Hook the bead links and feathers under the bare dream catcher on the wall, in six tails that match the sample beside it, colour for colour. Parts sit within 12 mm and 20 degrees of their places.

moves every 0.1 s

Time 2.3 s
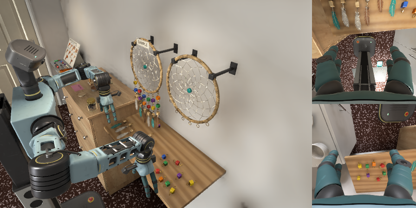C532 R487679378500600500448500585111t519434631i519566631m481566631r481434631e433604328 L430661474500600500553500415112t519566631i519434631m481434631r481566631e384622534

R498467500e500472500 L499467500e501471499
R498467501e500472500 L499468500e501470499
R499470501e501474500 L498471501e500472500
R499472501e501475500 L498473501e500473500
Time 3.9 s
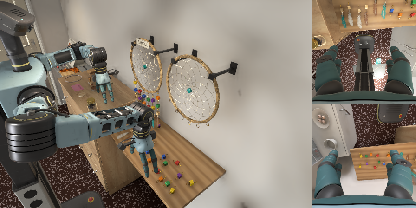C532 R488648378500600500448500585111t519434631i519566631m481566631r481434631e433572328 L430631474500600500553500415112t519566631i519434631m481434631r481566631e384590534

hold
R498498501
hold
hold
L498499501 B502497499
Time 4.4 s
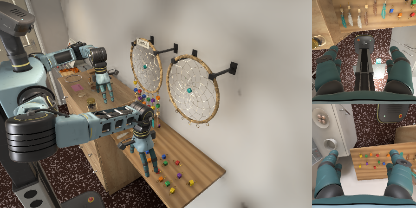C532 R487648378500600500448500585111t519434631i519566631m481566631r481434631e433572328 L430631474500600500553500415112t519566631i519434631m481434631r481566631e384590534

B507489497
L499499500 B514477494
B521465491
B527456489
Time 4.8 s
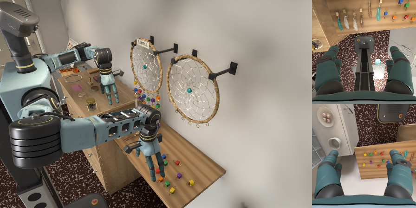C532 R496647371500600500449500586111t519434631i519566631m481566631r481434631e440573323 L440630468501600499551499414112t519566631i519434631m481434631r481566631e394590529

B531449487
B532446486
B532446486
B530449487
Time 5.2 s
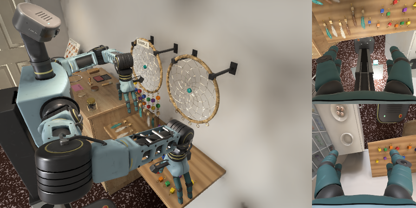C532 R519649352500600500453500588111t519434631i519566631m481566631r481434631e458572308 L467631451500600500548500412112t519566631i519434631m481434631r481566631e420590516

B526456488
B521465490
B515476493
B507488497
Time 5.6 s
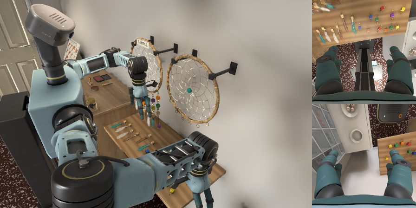C532 R531649341500600500455499589111t519434631i519566631m481566631r481434631e471572296 L481631441500600500545500411112t519566631i519434631m481434631r481566631e438590506

hold
hold
hold
hold
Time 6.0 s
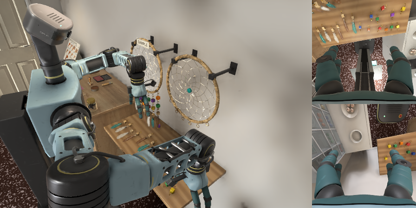C532 R528647342500600500455500589111t519434631i519566631m481566631r481434631e471572296 L479630442500600500545500411112t519566631i519434631m481434631r481566631e439590505

hold
hold
hold
hold
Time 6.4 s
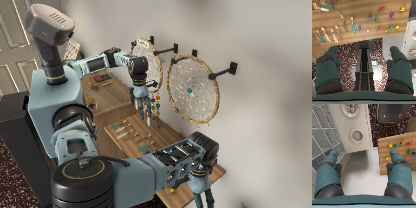C532 R530649341499600500455500589111t519434631i519566631m481566631r481434631e471572296 L481631441500600500545500411112t519566631i519434631m481434631r481566631e440590505

hold
hold
hold
hold
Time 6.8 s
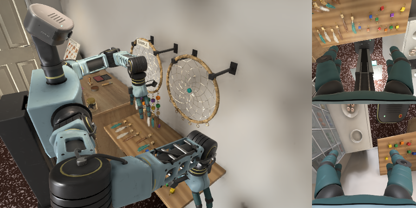C532 R530648341500600500455500589111t519434631i519566631m481566631r481434631e471572296 L480630442500600500545500411112t519566631i519434631m481434631r481566631e440590505

L499501499
L496507495496497502500
L490520486488491506500e498516503
L484537471477483513500e494529507
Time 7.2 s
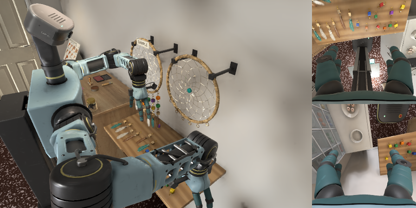C532 R530648341500600500455500589111t519434631i519566631m481566631r481434631e471572296 L479634439497600493550496413112t519566631i519434631m481434631r481566631e439591505

L476550455467473521500e489545509
L468557439459462530500e483558509
L461556429455450540500e473568510
L459550425454440551500e463573508
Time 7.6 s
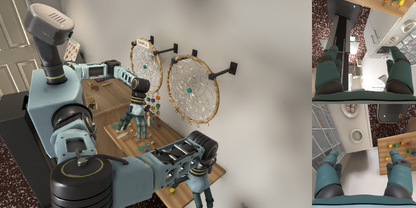C532 R530648341500600500455500589111t519434631i519566631m481566631r481434631e471572296 L469652418479581445584487448112t519566631i519434631m481434631r481566631e435608508

L462542429456434562500e454573505
L469537439459431570500e446570501
L477536454465432574500e440562499
L482540469471437574500e439552496
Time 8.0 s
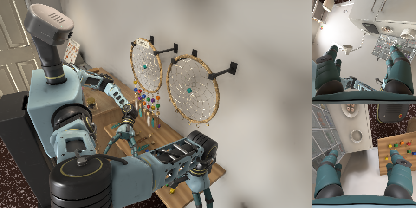C532 R530648341500600500455500589111t519434631i519566631m481566631r481434631e471572296 L460663397495533406586549513112t519566631i519434631m481434631r481566631e419630509

L484542482477445568500
L484542492483454559500
L485536498488466545500
L488525501493478529500
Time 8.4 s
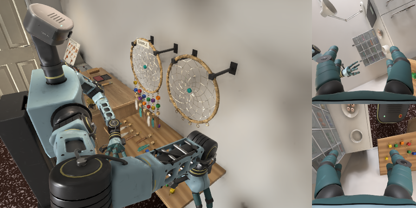C532 R530648341500600500455500589111t519434631i519566631m481566631r481434631e471572296 L457676394527520406528592527112t519566631i519434631m481434631r481566631e403641507

L492514501497488515500
L496505501499495506500
hold
hold
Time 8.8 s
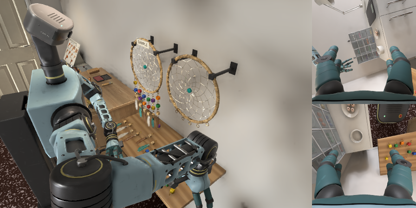C532 R530648341500600500455500589111t519434631i519566631m481566631r481434631e471572296 L456678394532521408518595527112t519566631i519434631m481434631r481566631e399643506

hold
hold
L500499501499499500500
L508494502497495503500
L521486504492487508500
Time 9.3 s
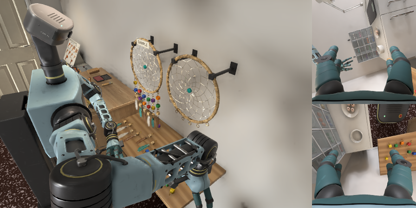C532 R530648341500600500455500589111t519434631i519566631m481566631r481434631e471572296 L457677394534520408516595526112t519566631i519434631m481434631r481566631e399643506

L537476511486477515500
L552469523479466522500
L563468541472456530500
L568473563465448536500e460518482
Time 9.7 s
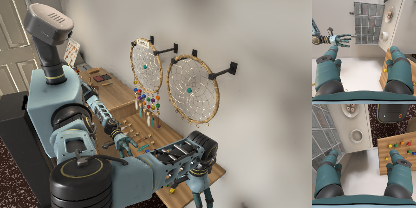C532 R530648341500600500455500589111t519434631i519566631m481566631r481434631e471572296 L472669400558512419490599508112t519566631i519434631m481434631r481566631e394646503

L564485589459442541500e453516479
L551501612455437544500e447514477
L529520630452433546500e441510474
L501537639451430545500
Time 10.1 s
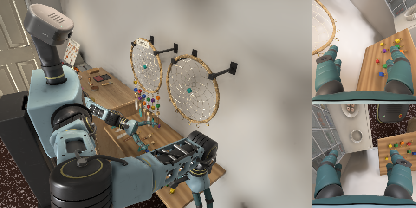C532 R530648341500600500455500589111t519434631i519566631m481566631r481434631e471572296 L491667433591521464461574445112t519566631i519434631m481434631r481566631e379650498

L472549639453430543500
L445554630456431539500
L426553615462434536500
L415546596468439531500
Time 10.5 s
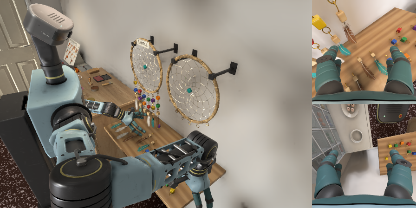C532 R530648341500600500455500589111t519434631i519566631m481566631r481434631e471572296 L474685481578561516508516402112t519566631i519434631m481434631r481566631e359648491

L414537576475447527500
L421527557481455522500
L435517540487465517500e476488487
L453510526492476512500
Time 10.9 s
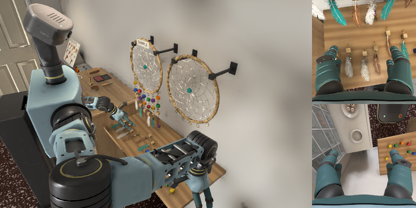C532 R530648341500600500455500589111t519434631i519566631m481566631r481434631e472573296 L449694499549581531551502414112t519566631i519434631m481434631r481566631e347642485

L473505514496486507500
L487502507
hold
hold
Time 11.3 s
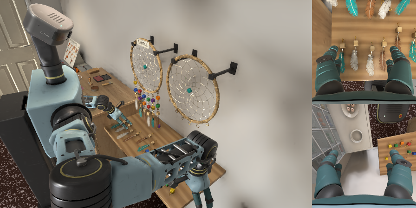C532 R530648341500600500455500589111t519434631i519566631m481566631r481434631e472573296 L445695502543584533558502419112t519566631i519434631m481434631r481566631e345641484

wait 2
R499501502500501499500
R500507510502504498500
R501517523505510496500e507520497
R502528541510517494500e512536496
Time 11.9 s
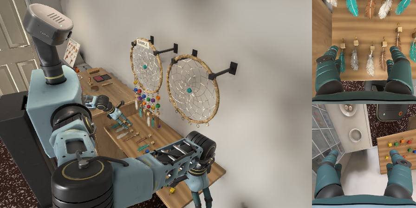C532 R530649343501600501457500590111t519434631i519566631m481566631r481434631e473574296 L445695502543584533558502419112t519566631i519434631m481434631r481566631e345641484

R501534561516524492500e515551497
R499534581523529491500
R494526598529532493500
R488515608534532496500e518565512
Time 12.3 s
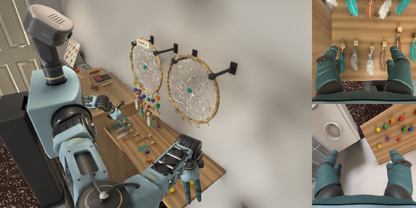C532 R530661367513597520486481597111t519434631i519566631m481566631r481434631e478593296 L445695502543584533558502419112t519566631i519434631m481434631r481566631e345642484

R483501608537529499500e515562517
R480489599537524502500e512551519 L499500500
R479483581532519503500e508541517
R483484556524513504500
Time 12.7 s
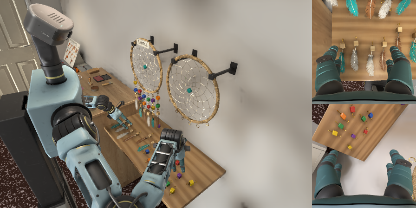C532 R525660400523583550514446583111t519434631i519566631m481566631r481434631e483612302 L445696502543584533558502419112t519566631i519434631m481434631r481566631e345641484

R489489531
R494495513507502501500
hold
hold
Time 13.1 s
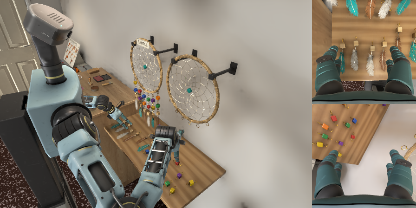C532 R522657408524577559521437575111t519434631i519566631m481566631r481434631e483616304 L445695502543584533558502419112t519566631i519434631m481434631r481566631e345641484

hold
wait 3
R498499499
hold
hold
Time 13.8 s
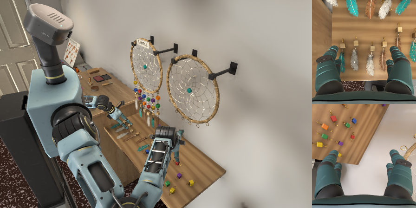C532 R522657408524577559520436575111t519434631i519566631m481566631r481434631e483616303 L445695502543584533558502419112t519566631i519434631m481434631r481566631e345641484

hold
hold
R498499501501501501500
R497500506503504503500
R495502513506509506500e502510506
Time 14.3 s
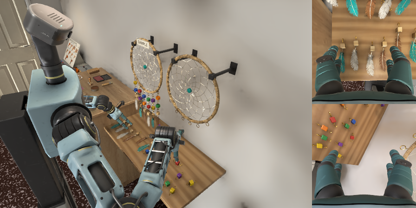C532 R522657409524576560523436573111t519434631i519566631m481566631r481434631e483616304 L445695502543584533558502419112t519566631i519434631m481434631r481566631e345641484

R492504522511514510500e503515510
R488504532515519514500e504521514
R482503541520523519500e505526519
R476499550524525524500e506529524
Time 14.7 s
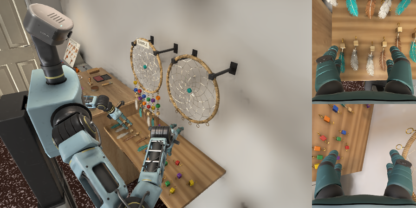C532 R518659420525570567549431554111t519434631i519566631m481566631r481434631e484622308 L445695502543584533558502419112t519566631i519434631m481434631r481566631e345641484

R469496557527526528500e506531529
R463490562530525531500e506531533
R456485564531523534500e505531536
R451479563531519536500e504528538
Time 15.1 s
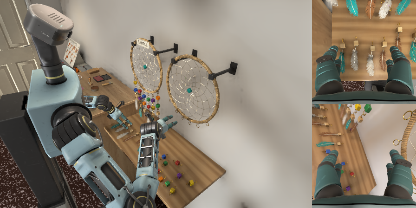C532 R506656440524555580582444514111t519434631i519566631m481566631r481434631e486633318 L445696502543584533558502419112t519566631i519434631m481434631r481566631e345641484

R447475559530515537500e503525538
R446472553528511535500e502521537
R448472545525507533500e501518533
R453473536522504528500e501514529
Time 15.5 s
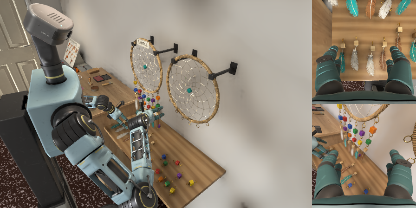C532 R491648456518539590597475492111t519434631i519566631m481566631r481434631e487641331 L445696502543584533558502419112t519566631i519434631m481434631r481566631e345641484

R461478527517502523500e501510523
R472484517512500516500e501506516
R484490509e500502509
R492495503503499504500e500501503
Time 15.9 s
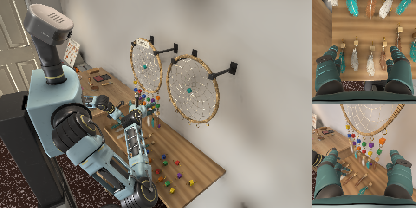C532 R480642463512528595599498488111t519434631i519566631m481566631r481434631e487643337 L445696502543584533558502419112t519566631i519434631m481434631r481566631e345641484

Re500500501
hold
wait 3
R500500498
hold
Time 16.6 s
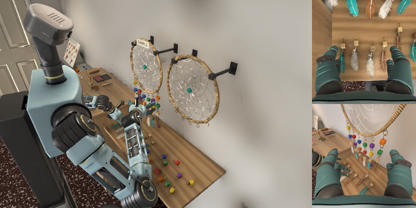C532 R480641463511527596599500489111t519434631i519566631m481566631r481434631e487643338 L445696502543584533558502419112t519566631i519434631m481434631r481566631e345641484

hold
hold
Rt500501500i500499500m500499500r500501500 Lt500499500i500501500m500501500r500499500
R499501498499501501500t500512500i500488500m500488500r500512500 Lt500488500i500512500m500512500r500488500
R501503497498502501500
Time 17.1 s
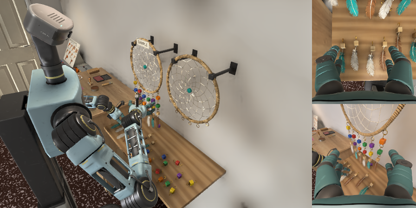C532 R480642463511528595599500488103t519440632i519560632m481560632r481440632e487643337 L445696502543584533558502419104t519560632i519439632m481439632r481561632e345641484

R503507494495503503500t500511500i500489500m500489500r500511500 Lt500489500i500511500m500511500r500489500
R505512492492504504500t500511499i500490499m500490499r500510499 Lt500489500i500511500m500511500r500489500
R507518489487506506500t500511500i500489500m500489500r500511500 Lt500489500i500511500m500511500r500489500
R510523487484508508500t500511500i500489500m500489500r500511500 Lt500489500i500511500m500511500r500489500
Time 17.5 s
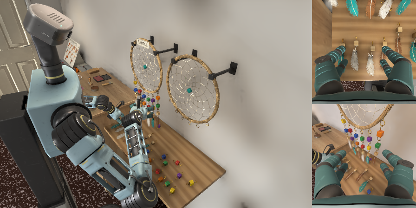C532 R482646461514538591599503483077t519454631i519548631m481548631r481452631e487643337 L445696502543584533558502419077t519546631i519452632m481452632r481548632e345641484

R513528484480510510500t500512500i500489500m500489500r500511500e507495506 Lt500489500i500511500m500511500r500489500
R515532483478512511500t500512500i500489500m500489500r500511500e508495509 Lt500489500i500511500m500511500r500489500
R516534482476513512500t500512500i500489500m500489500r500511500 Lt500489500i500511500m500511500r500489500
R517536482475514512500t500512500i500489500m500489500r500511500 Lt500488500i500511500m500511500r500489500
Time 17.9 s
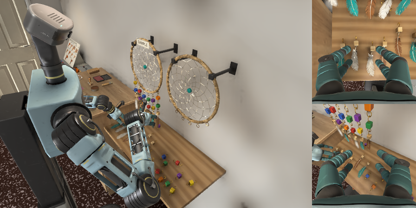C532 R486656456519558579595509471054t519467631i519537631m481537631r481463631e489642339 L445696502543584533558502419055t519534631i519463632m481463632r481537632e345641484

R518536482474515512500t500505500i500488500m500488500r500512500 Lt500488500i500512500m500512500r500488500
R517536482474515512500t500505500i500495500m500495500r500505500 Lt500494500i500511500m500511500r500488500
R517536483474516511500i500494500m500494500r500506500 Lt500495499i500506499m500506499r500494499
R517536483474516511500t500507499i500492498m500492498r500508498e505499526
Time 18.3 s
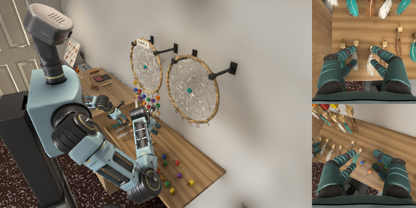C532 R493670449521583552586509450036t519475631i519527632m481527632r481473632e490642346 L445696502543584533558502419032t519524631i519475631m481475631r481525631e345641484

R518536484474516510500t500501499i500498499m500498499r500502499e505498528 Lt500494499i500507498m500507498r500493498
R519536485475516510500t500499500i500499500m500499500r500501500 Lt500500501i500501500m500501500r500499500
R519537485475516510500 Lt500496499i500508498m500508498r500492498
R519537486475516509500 Lt500502501i500499501m500499501r500501501
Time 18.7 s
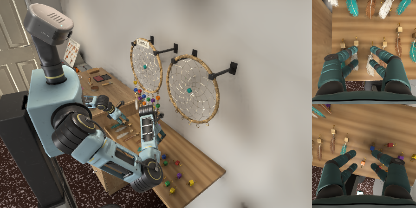C532 R500683444518596522575502434033t519475631i519525631m481525631r481475631e491642355 L445696502543584533558502419024t519520631i519480630m481480630r481520630e345641484

R519537487475516508500 Lt500502500
R519536487475516508500
R516533489478514506500 Lt500501500
R514529490482512505500
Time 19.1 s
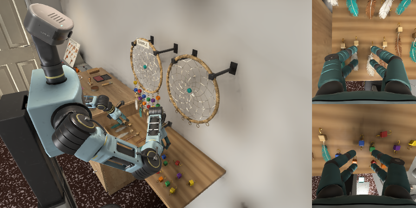C532 R506694440511599496564489424034t519475631i519525631m481525631r481475631e490641367 L445696502543584533558502419029t519523631i519478631m481478631r481522631e345641484

R510524492486509503500
R508519493490507502500
R505513495493504501500
R503509497496502501500
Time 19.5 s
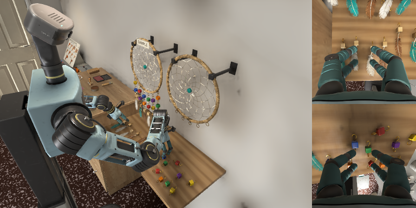C532 R509701438507598480557480421034t519475631i519525631m481525631r481475631e488640374 L444696502543584533558502419029t519523631i519478631m481478631r481522631e345641484

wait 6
L500499498
hold
hold
L500499498
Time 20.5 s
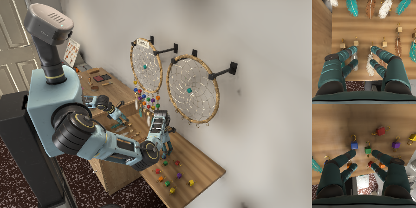C532 R509702438506598479557479421034t519475631i519525631m481525631r481475631e488640375 L445696502543584533558502419029t519523631i519477631m481478631r481522631e345641484

hold
hold
R497507498500501500500
R495514497
R495520497
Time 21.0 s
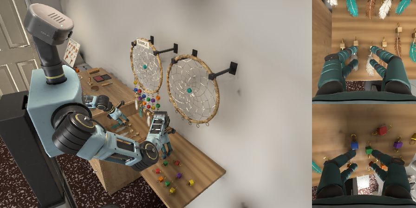C532 R508704438506598479557479420034t519475631i519525631m481525631r481475631e488641375 L445695502543584533558502419029t519523631i519477631m481478631r481522631e345641484

R497520498
R499517499
R499514499
R498510501
